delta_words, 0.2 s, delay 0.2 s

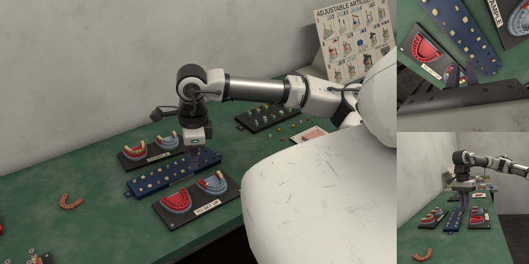R -19 627 721, 0 100 -1, -10 1 99, 16. Base. Camera 689, -1 60 80, 100 1 0

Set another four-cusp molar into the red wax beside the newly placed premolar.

R left 10 down 7 away 17 ccw 17
